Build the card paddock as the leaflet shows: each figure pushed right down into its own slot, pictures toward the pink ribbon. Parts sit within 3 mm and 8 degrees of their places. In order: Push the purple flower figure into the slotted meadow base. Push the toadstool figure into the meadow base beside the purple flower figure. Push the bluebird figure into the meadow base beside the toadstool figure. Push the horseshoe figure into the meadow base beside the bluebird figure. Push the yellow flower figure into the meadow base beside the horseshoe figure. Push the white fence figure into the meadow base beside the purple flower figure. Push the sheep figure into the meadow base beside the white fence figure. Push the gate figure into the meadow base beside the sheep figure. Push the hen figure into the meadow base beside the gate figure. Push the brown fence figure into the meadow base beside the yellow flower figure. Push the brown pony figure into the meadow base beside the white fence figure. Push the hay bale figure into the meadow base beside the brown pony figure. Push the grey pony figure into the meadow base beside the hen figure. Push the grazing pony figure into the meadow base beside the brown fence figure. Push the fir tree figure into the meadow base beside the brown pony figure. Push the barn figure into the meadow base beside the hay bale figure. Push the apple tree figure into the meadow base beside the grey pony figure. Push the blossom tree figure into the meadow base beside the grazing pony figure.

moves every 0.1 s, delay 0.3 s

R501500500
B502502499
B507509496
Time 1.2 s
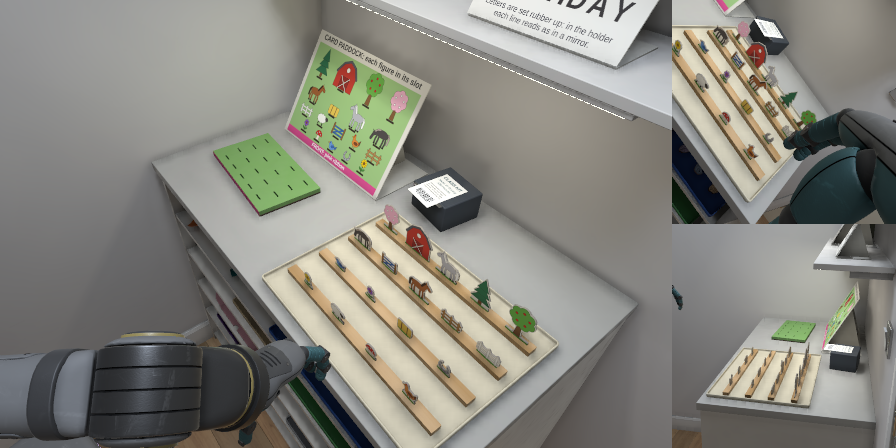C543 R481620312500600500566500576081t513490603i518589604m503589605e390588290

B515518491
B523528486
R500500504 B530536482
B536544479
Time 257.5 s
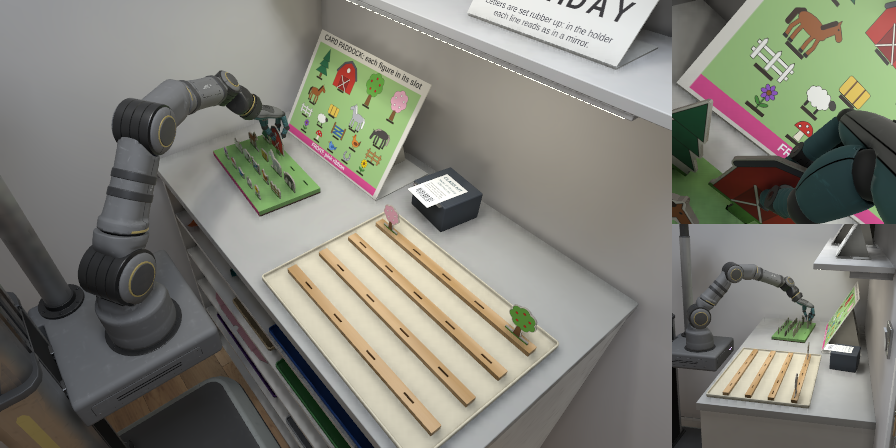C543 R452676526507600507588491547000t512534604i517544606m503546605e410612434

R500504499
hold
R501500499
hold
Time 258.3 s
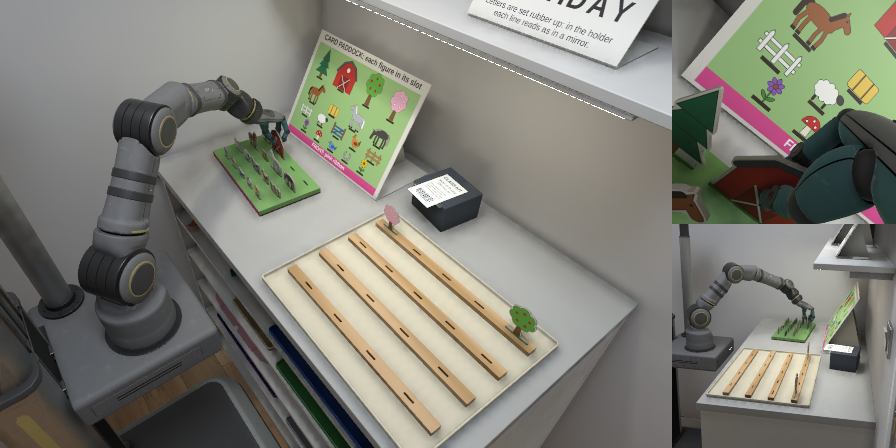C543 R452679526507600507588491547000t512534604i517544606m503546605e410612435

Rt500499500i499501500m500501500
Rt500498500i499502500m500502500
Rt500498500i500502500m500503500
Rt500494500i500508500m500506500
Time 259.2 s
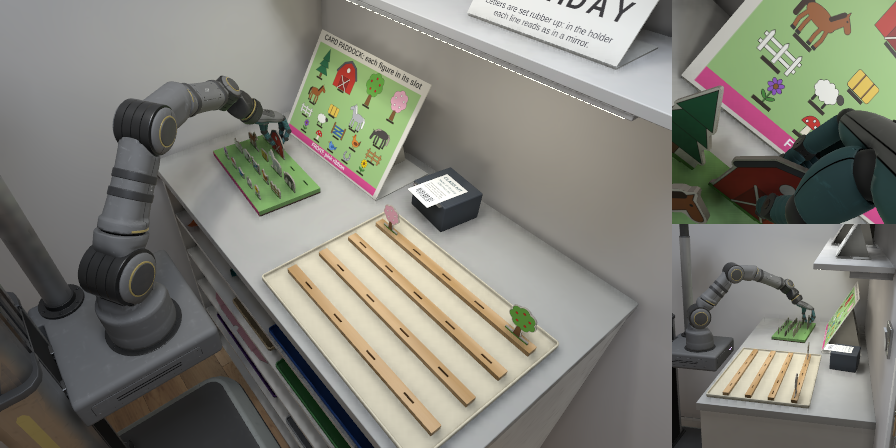C543 R452679526507600507588491547012t512527605i517551606m503552605e410612435

R501498499
R501495499
R501490499
R500483499
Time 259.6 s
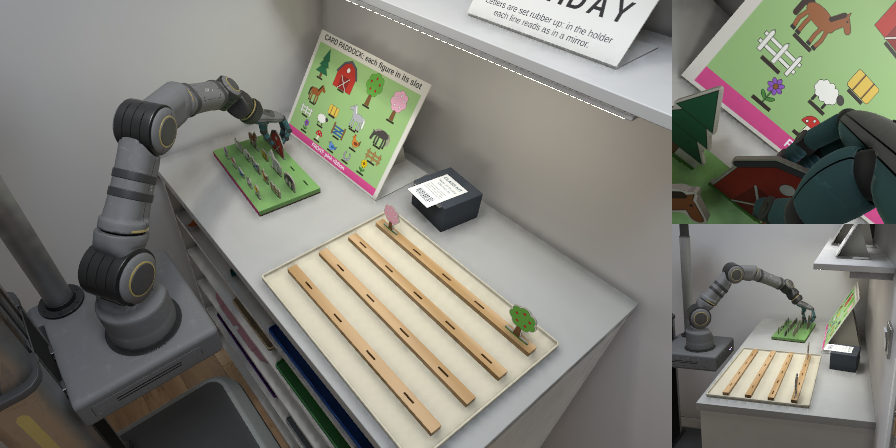C543 R452679526507600507588491547015t513526604i518553605m503553605e410612435

R500477500
R500472500
R502470498
R507472490
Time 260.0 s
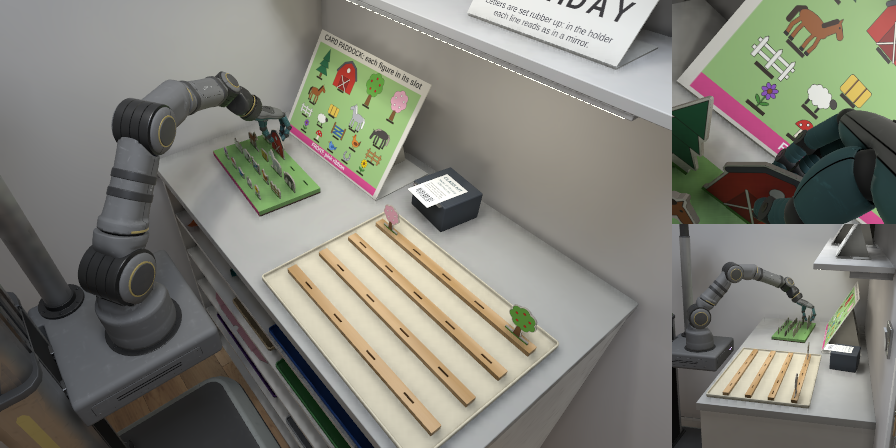C543 R452675526507600507588491547015t513526604i518553605m503553605e410612434

R513477480
R522483465500499500500
R529489453500498500500
R535492443
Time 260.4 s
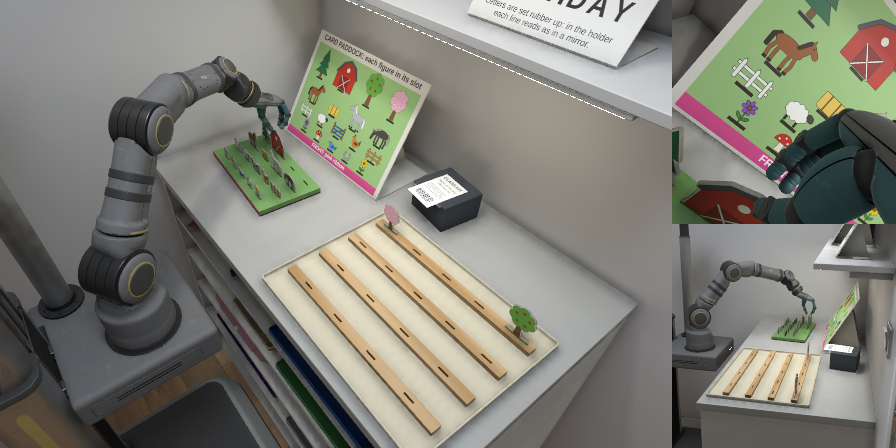C543 R453666525507600507588491547015t513526604i518553605m503553605e410610432

R538493440499498500500
R539493439
R540493440499498500500
R541493440
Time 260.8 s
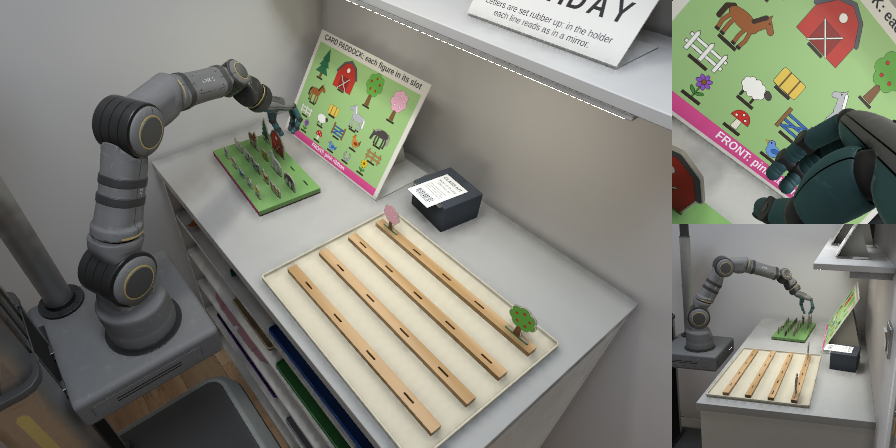C543 R463662510507599508587490549015t513526604i518553605m503553605e410604421

R542493441499498500500
R543493443499498500500
R545493444499498500500
R546494444499498500500
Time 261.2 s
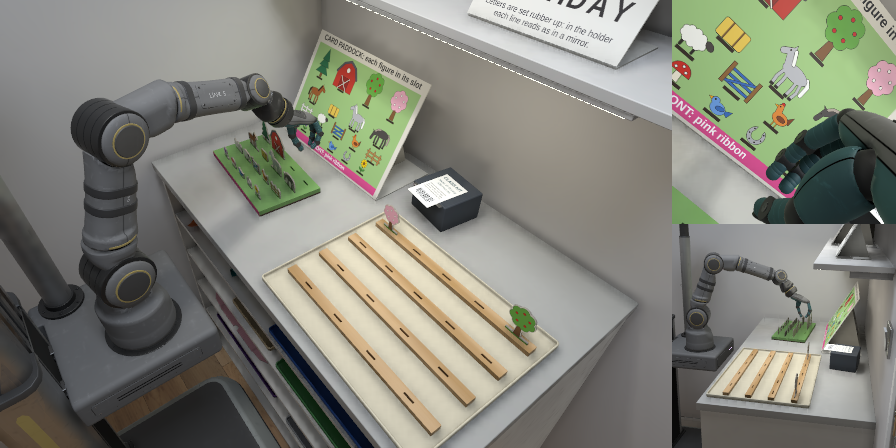C543 R477660490507600507586490551015t513526604i518553605m503553605e409599409

R548496445
R548499446499498500500
R549503447499498500500
R549504447
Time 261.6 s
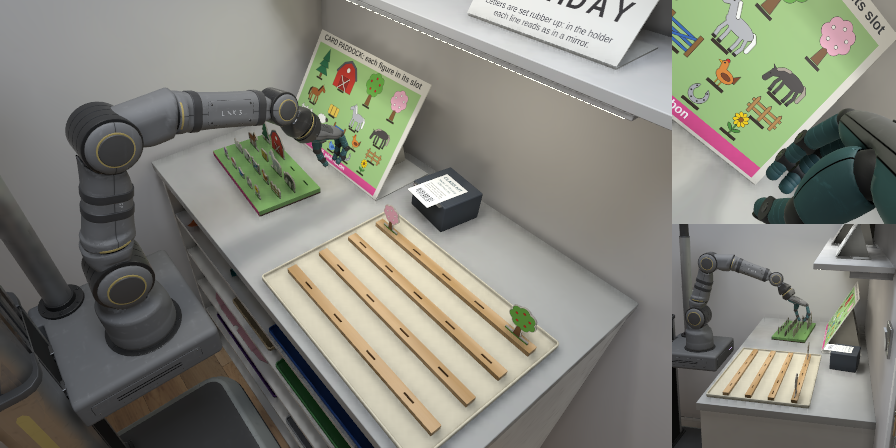C543 R492657471507600506584491553015t513526604i518553605m503553605e409598403

R550505447500498499500
R550505447500498499500
R550505448500497499500
R550505448
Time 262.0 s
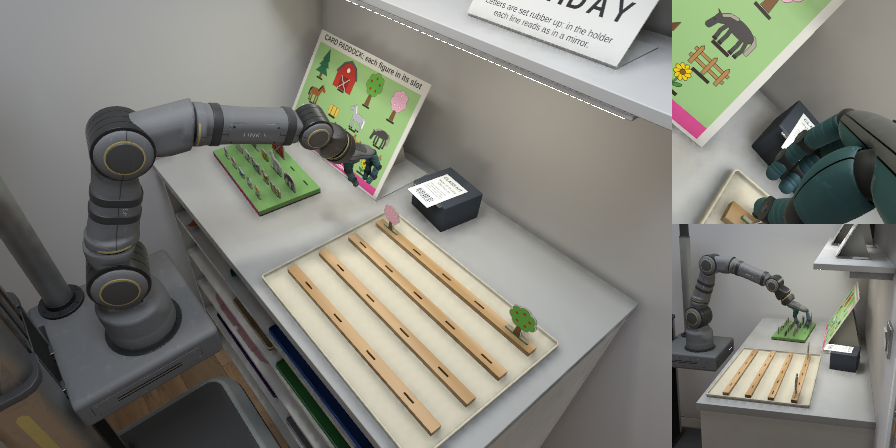C543 R509658454506600506583492554015t513526604i518553605m503553605e415599402

R549505448499498500500
R549505448
R547505450499498499500
R542504456
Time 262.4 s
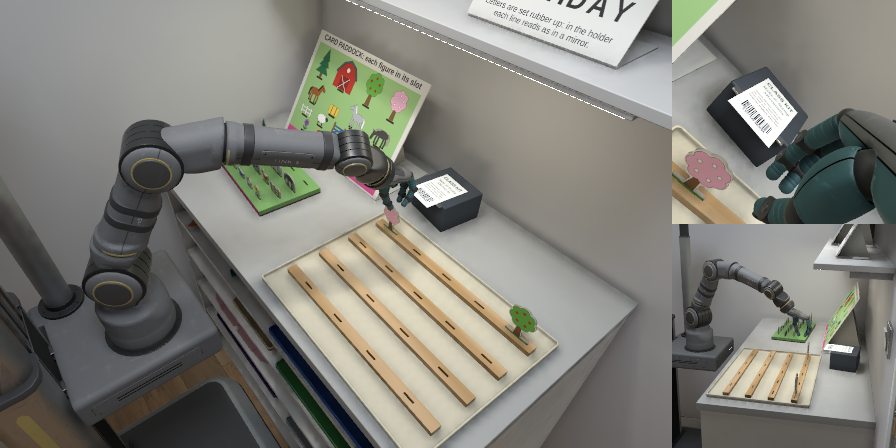C543 R526660436507600506582491557015t513526604i518553605m503553605e426603399

R535505464
R524506475500499500500
R515507484
hold
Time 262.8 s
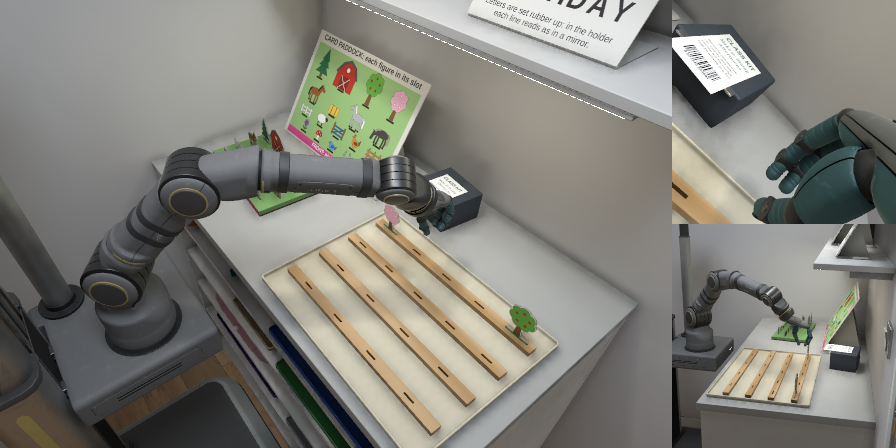C543 R542661420507600505581492559015t513526604i518553605m503553605e440613395

hold
hold
hold
hold
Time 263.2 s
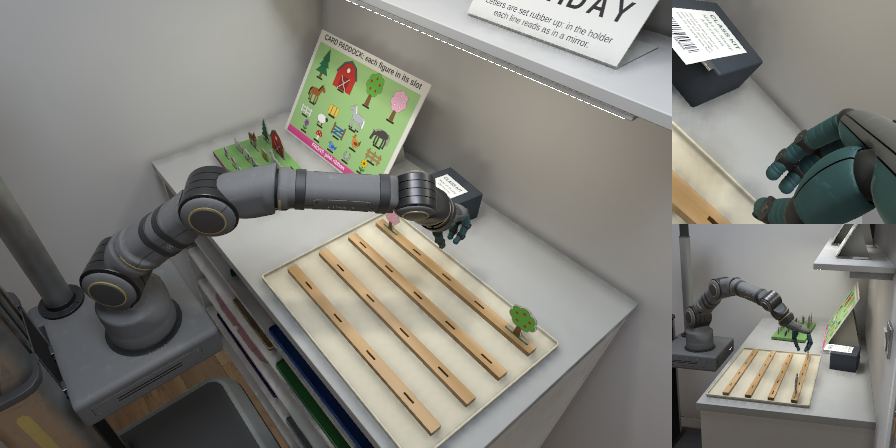C543 R547663415506600505580492559015t513526604i518553605m503553605e447620392

hold
R500500501
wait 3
B500499500
B500491500
B501477500
B501461500
B502448500
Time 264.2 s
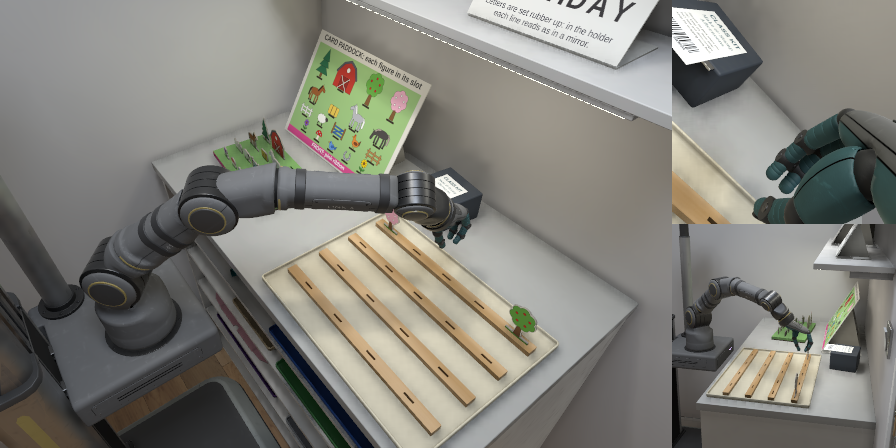C543 R547663415507600505580492559015t513526604i518553605m503553605e447619393

B502440500
B502436500
B501438500
B501444501
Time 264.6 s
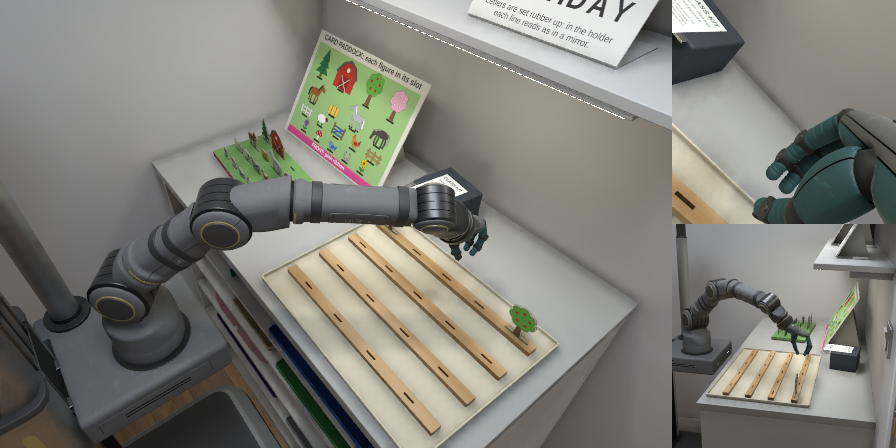C543 R555663405507600505580492559015t513526604i518553605m503553605e455620382

B501455501
B501469500
hold
hold
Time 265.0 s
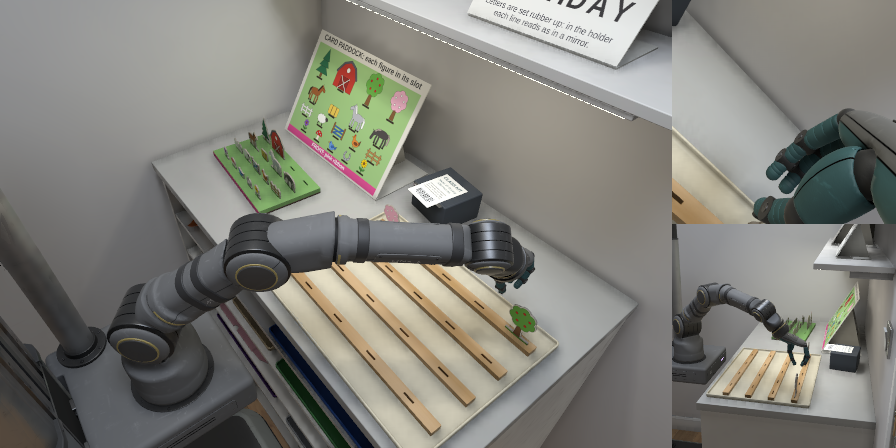C543 R571664386507600505580492559015t513526604i518553605m503553605e470619363

hold
hold
hold
hold
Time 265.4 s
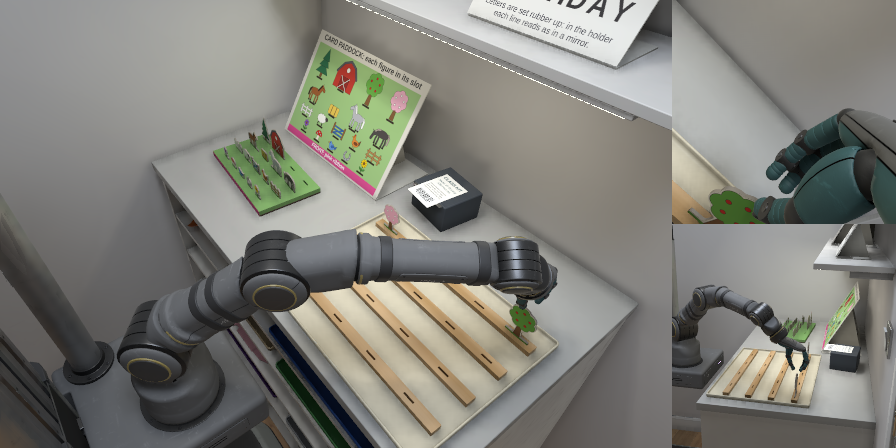C543 R576664380507600505580492559015t513526604i518553605m503553605e475619357

hold
R502507497
R503515495
R503526495
R502531498
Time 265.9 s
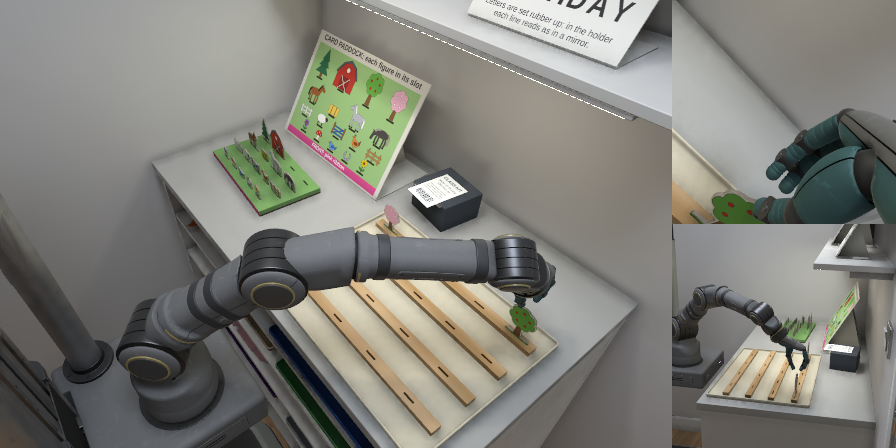C543 R575663380507600505580492559015t513526604i518553605m503553605e475620357

R500529500
R500522500
R500512500
hold
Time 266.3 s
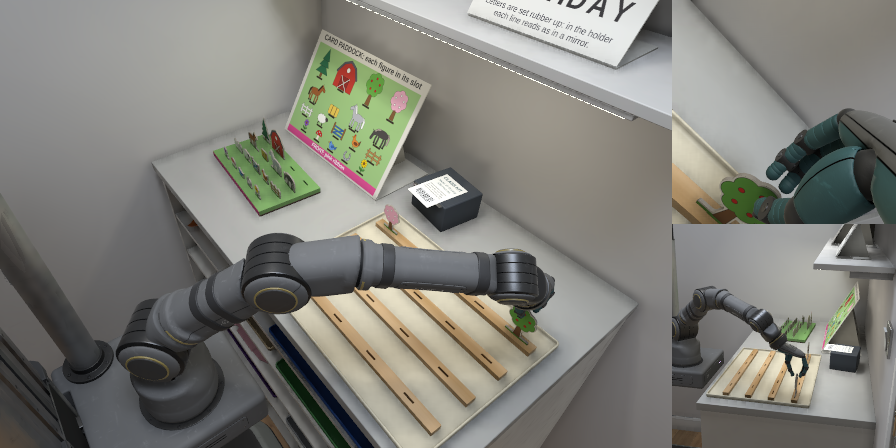C543 R576670379507600505580492559015t513526604i518553605m503553605e476621356

hold
hold
Rt500503500i500498500m501497500
Rt500505500i500496500m501495500
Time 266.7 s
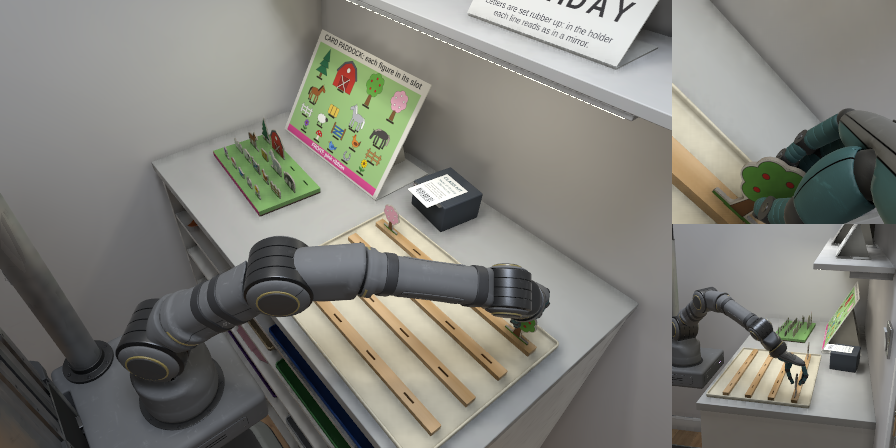C543 R576676379507600505580492559015t513526604i518553605m503553605e476621356

R500500500t500505500i500496500
Rt500505500i500496500m500495500
Rt500505500i500496500m500495500
Rt500505500i500495500m500495500
Rt500502500i500495500m500497500
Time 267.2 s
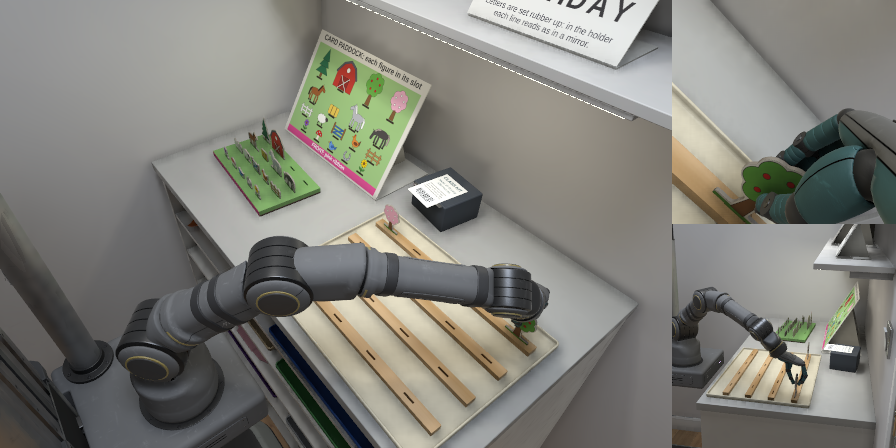C543 R576676379507600505580492559007t513530605i518550605m504549605e476621356

Rt500500499m500500499
Rt501507498i499498499m500498499
Rt501513495i499495497m500496498
Rt502517494i499493496m500495498
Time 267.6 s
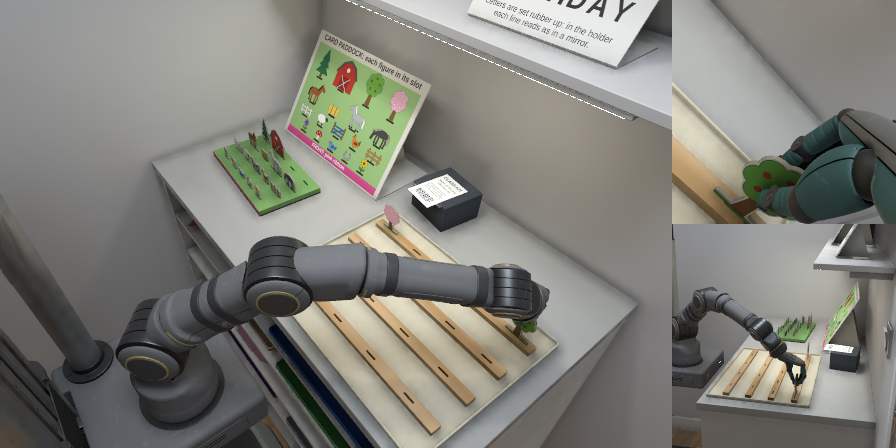C543 R576676379507600505580492559000t513533605i518546606m504545606e476621356

Rt501515494
R500499500t501514495m500494497
R500496500i500492497
R500493500
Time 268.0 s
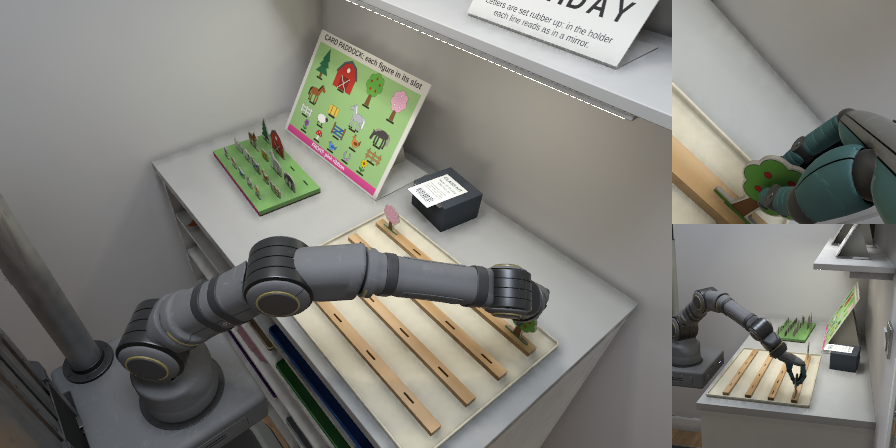C543 R576676379507600505580492559000t513534604i517545605m504545606e476621356

R500487500
R500483500
R500483500
R500486500
